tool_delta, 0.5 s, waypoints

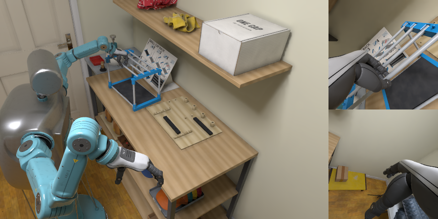R -51 609 443, 9 100 0, 100 -9 -1, 96, tips 15 -12 123, 21 106 124, 4 106 125. L -246 850 1551, 8 99 7, -77 11 -63, 6, tips 15 -36 124, 21 -56 126, 4 -57 125. Base. Camera 1122, 2 62 78, 100 -4 0

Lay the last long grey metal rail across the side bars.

R500500500500500499500 L500500502500500500506t500503500i500497500m500497500 B499500500
